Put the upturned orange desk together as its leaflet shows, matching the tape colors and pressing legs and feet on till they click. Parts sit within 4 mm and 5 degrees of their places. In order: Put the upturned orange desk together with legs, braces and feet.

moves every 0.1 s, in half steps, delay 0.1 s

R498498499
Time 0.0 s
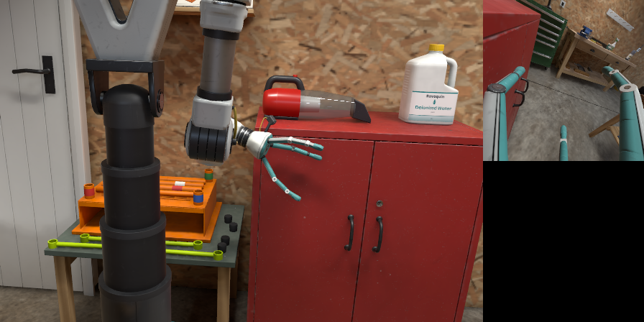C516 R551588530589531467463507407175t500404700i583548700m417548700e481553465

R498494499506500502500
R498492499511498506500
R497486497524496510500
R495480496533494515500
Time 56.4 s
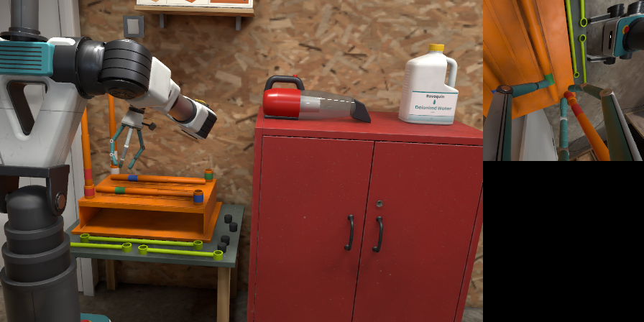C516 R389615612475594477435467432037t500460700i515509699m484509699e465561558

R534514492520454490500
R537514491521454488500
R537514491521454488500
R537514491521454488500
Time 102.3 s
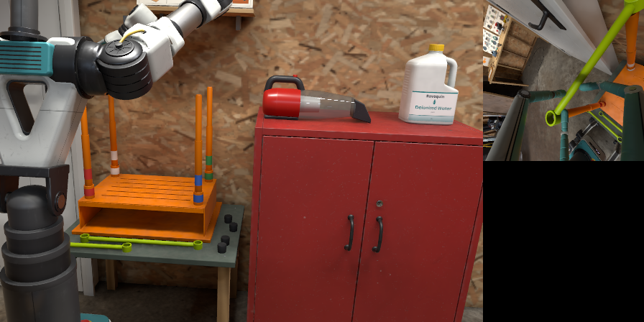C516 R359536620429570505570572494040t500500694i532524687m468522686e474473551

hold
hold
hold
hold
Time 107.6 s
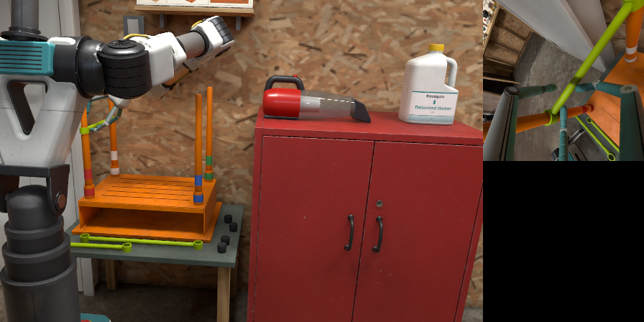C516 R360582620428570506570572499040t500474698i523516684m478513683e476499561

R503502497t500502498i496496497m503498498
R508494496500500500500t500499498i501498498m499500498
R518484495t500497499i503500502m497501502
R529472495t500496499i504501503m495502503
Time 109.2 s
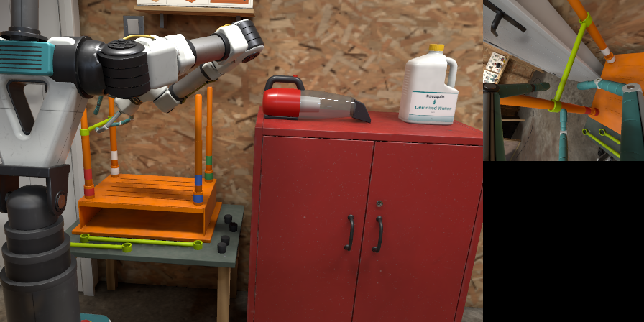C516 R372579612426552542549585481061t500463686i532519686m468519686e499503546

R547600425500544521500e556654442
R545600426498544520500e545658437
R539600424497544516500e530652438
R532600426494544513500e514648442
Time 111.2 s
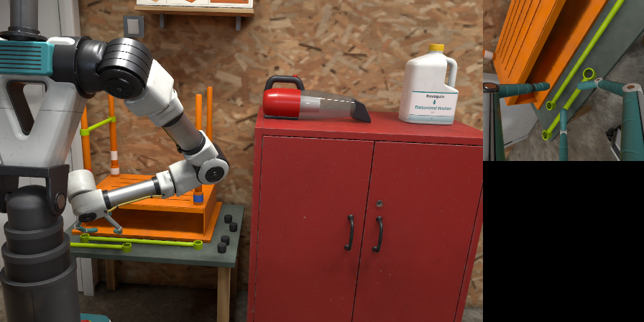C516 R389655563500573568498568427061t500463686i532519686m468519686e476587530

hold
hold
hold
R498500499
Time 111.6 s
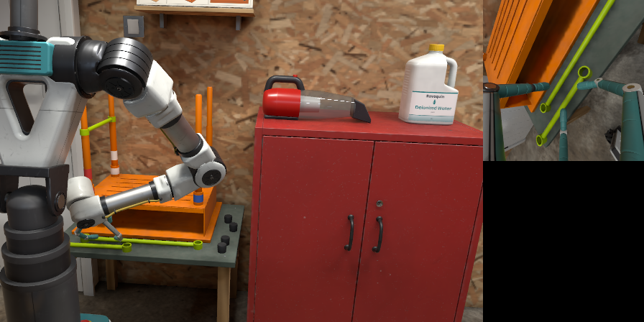C516 R389661563503574567497567426061t500463686i532519686m468519686e474589529

hold
hold
R498498499
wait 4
R500498500
hold
hold
R499512504
R499528508
R500548513498500499500
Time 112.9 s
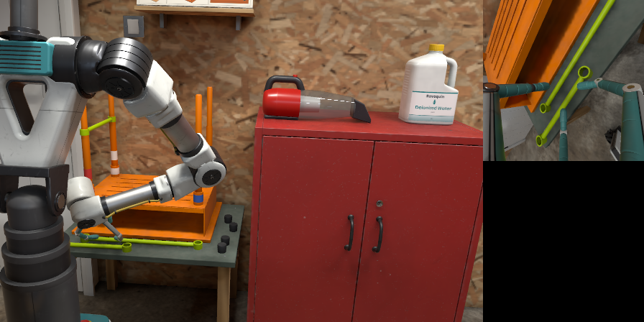C516 R390662564503574567497567426061t500463686i532519686m468519686e474589529

R502560513
R500560513
R501552511
R501536511
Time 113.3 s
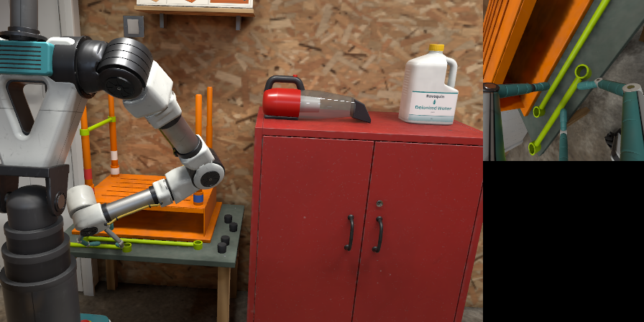C516 R390670566503575566497566425061t500463686i532519686m468519686e473590528

R501522511
R501510511
R499502510
hold
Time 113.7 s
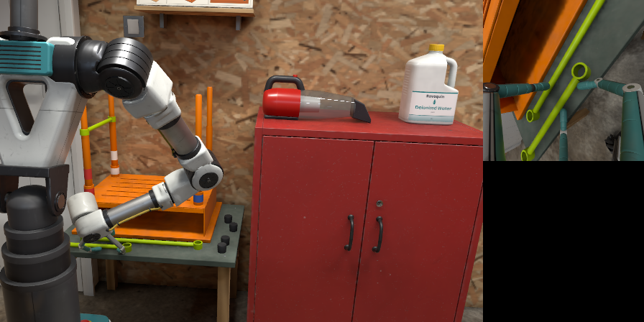C516 R390675567503575566497566425061t500463686i532519686m468519686e472591528

hold
hold
hold
hold
Rt500505505
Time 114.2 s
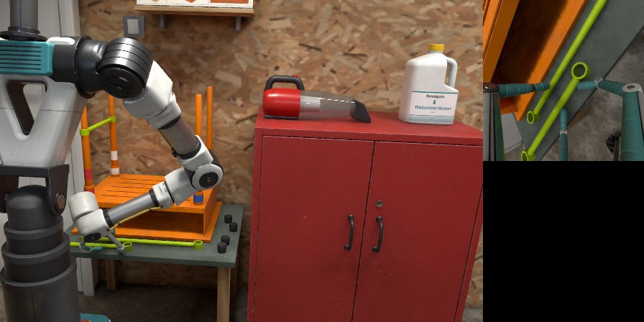C516 R390675568503575566497566425061t500463686i532519686m468519686e472591528

hold
Rt500506505
Rt500506504
Rt500506504
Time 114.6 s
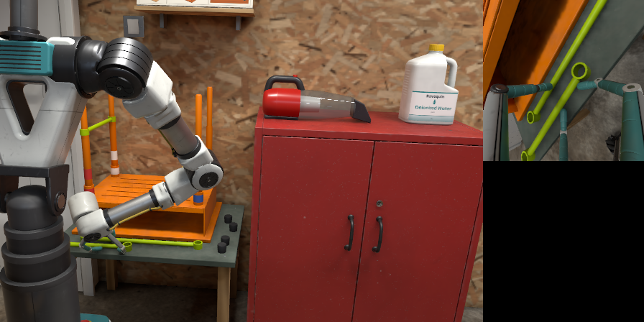C516 R390675568503575566497566425057t500469692i532519686m468519686e472591528

Rt500508503
Rt500511501
Rt500513499
Rt500514498
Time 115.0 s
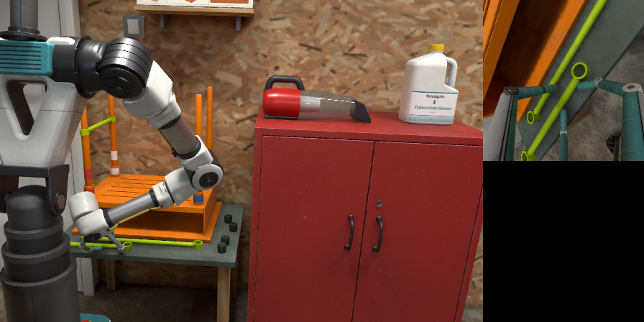C516 R390675568503575566497566425050t500481696i532519686m468519686e472591528

Rt500514498
Rt500513498
Rt500513497
Rt500515496
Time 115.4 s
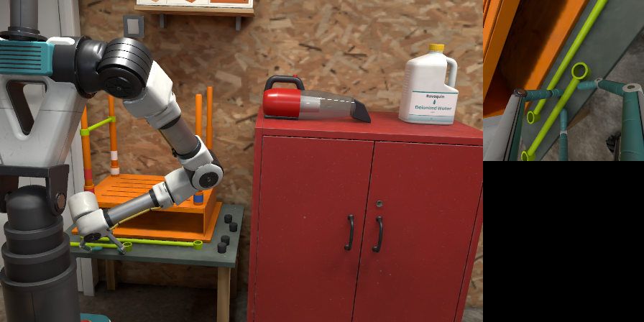C516 R390675569503575566497566425040t500496694i532519686m468520686e472591528

Ri500498500m500498500
R499500497t500512496m500496500
R499490497i499495500e504494508
R499478497e508490509
R503460499499500502500t500510496e519482512
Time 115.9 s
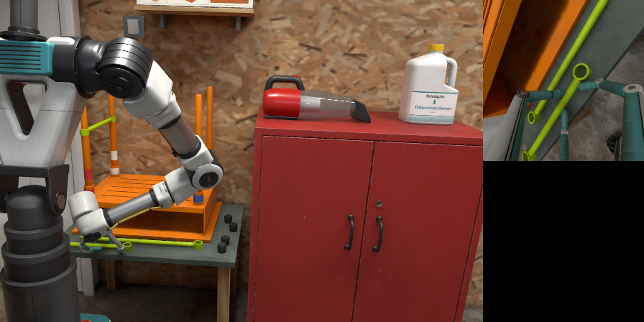C516 R390675569503575566497566425040t500499695i532522686m468522686e472590528

R508446502496498505500
R522446511491494514500
R534450519484490522500
R547456525478488531500
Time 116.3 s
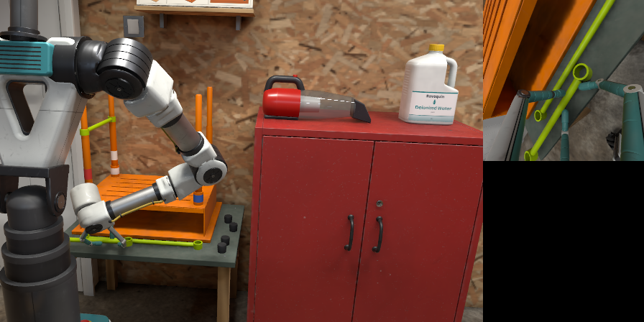C516 R391668569500576565496565424040t500499694i532522687m468523687e476587530

R554460528474486536500
R557464531473484540500
R560466530473482540500
R559466531473482540500
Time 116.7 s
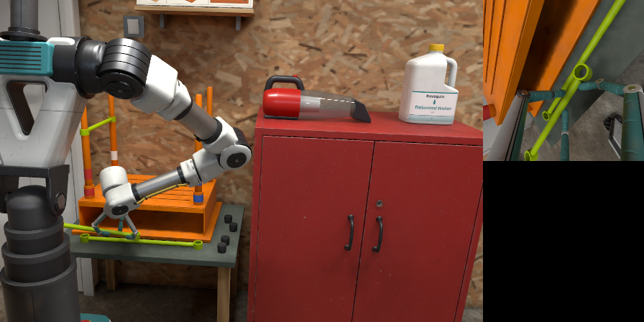C516 R398663572483582554492553416040t500499694i532522687m468523687e495573528

R559464532471484539500
R556458535471488537500
R554452534473492533500
R549440537474500528500
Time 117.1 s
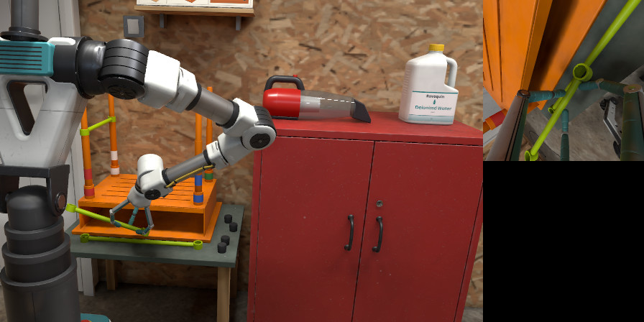C516 R406659576462584538490538408040t500499695i532522687m468523687e510556523

R545428537477506520500
R538412539478514510500
R531400539479520502500e514406515
R528388538479526493500
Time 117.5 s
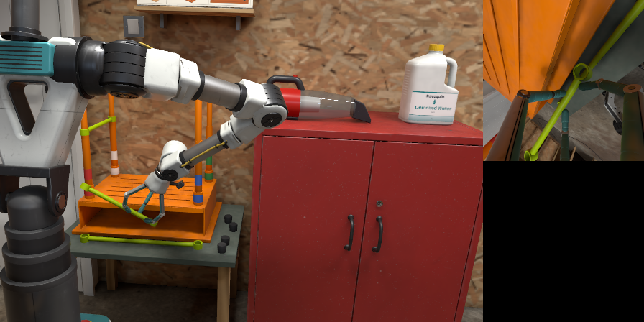C516 R413649582451583529485524404040t500499695i532522687m468523687e515541523

R522376536480532485500
R519368538481536481500
R517362539480540477500
R517360539481540475500
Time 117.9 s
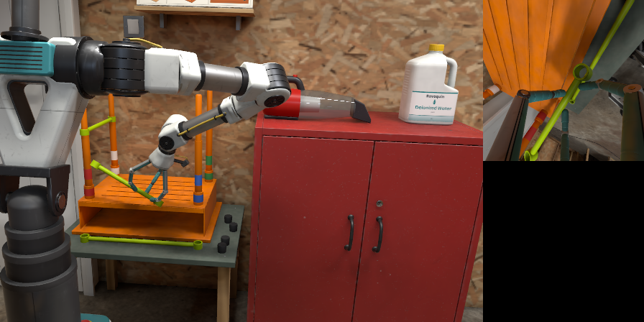C516 R418631588460588527470515406040t500499695i532522687m468523687e516527525

R517358539481540475500e469400545
R516358541481542473500
R516358543481542473500
R516360543481542473500
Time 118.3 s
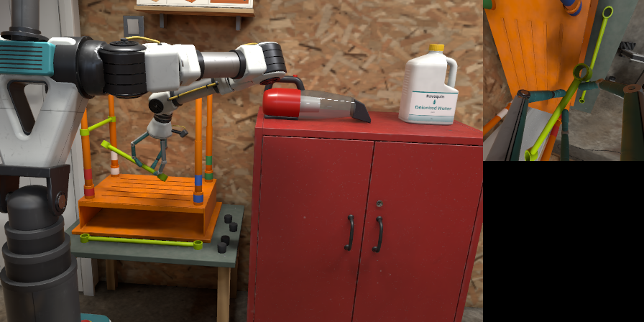C516 R422610595477594524452511413040t500499695i532522687m468523687e512513532

R517358545481542475500e442398544
R517358545481542475500
R517358545481542475500
R515360545481542475500
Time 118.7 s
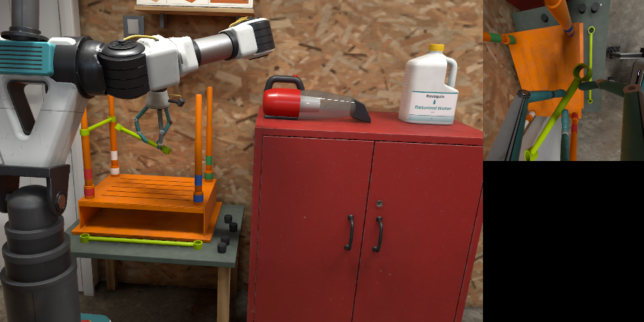C516 R426589601495598518435510425040t500499695i532522687m467523687e504497539

R516362543481540473500e421418538
R519368540485540474500e423422530
R524376535488540473500e423426526
R531388529492540472500e428428515
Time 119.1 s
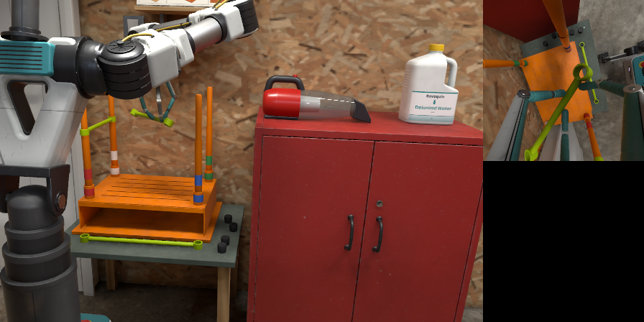C516 R430569608512599507421513440040t500499695i532522687m467523687e492483545

R539400523496540472500e436436509
R546414515501538469500
R552426508506538468500
R558440504511536466500
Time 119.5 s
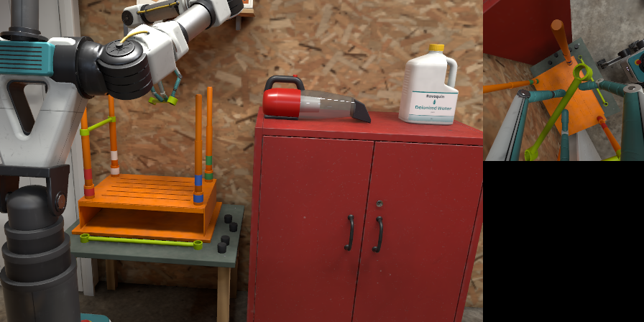C516 R437552612527596499413524457040t500499695i532522687m467523687e482473546

R563448499515534465500
R566456496518534464500
R569458493518532464500e487474489
R569460493518532464500
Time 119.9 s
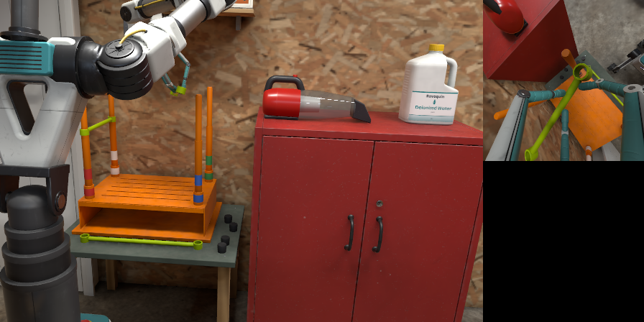C516 R448544612543590498412542476040t500499695i532522687m467523687e478468545

R567462494518532464500
R563466495517530468500
R554472496514526471500
R537490497511520480500
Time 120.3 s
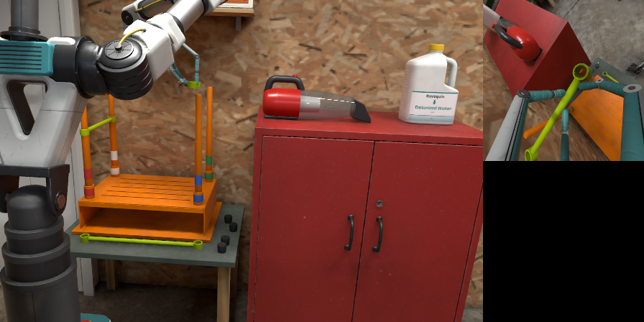C516 R460538612559581497419559496040t500499695i532522687m467523687e476464544

R520508496506512487500
R509514497
hold
hold
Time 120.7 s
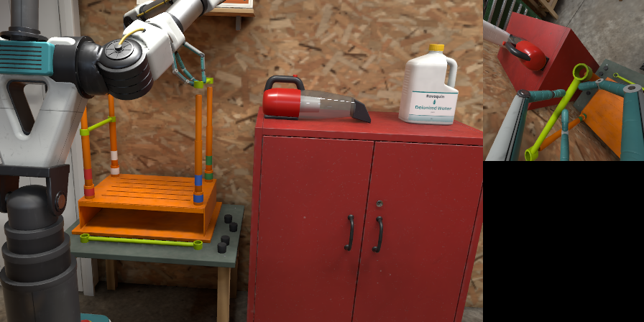C516 R466537611566575495425566505040t500499695i532522687m467523687e475464545

hold
hold
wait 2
R497498497503500499500
R495504496505500497500
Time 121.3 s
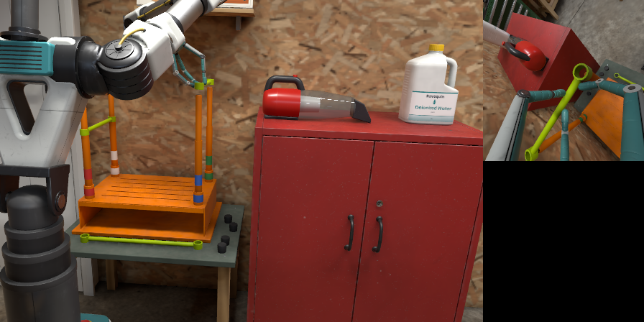C516 R466538611566575495425566505040t500499695i532522687m467523687e475465545

R496508494507500498500
R496512494507500498500e500500500
R495512496
R497512497
